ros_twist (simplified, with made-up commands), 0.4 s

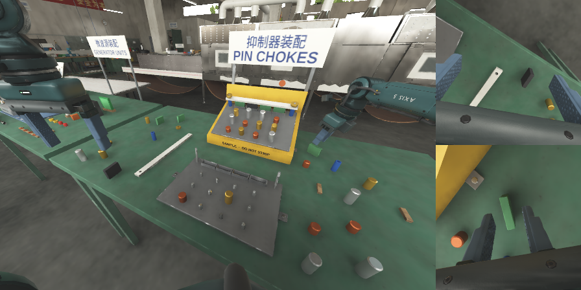R 634 -340 922, 21 13 -97, 57 -82 1, 35. L 340 327 1060, 0 0 -100, 0 100 0, 110. Base. Head 6 34. Camera 117 9 1226, 82 8 -57, 10 -99 0

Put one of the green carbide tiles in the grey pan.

right_twist: {linear: {x: -0.003, y: 0.005, z: -0.049}, angular: {x: 0.04, y: 0.01, z: 0.05}}
right_gripper: {position: 0.026}
left_twist: {linear: {x: 0.000, y: 0.000, z: 0.000}, angular: {x: 0.00, y: 0.00, z: 0.00}}
left_gripper: {position: 0.110}
cmd_vel: {linear: {x: 0.000, y: 0.000}, angular: {z: 0.000}}
head: {pan: 0.00, tilt: 0.00}
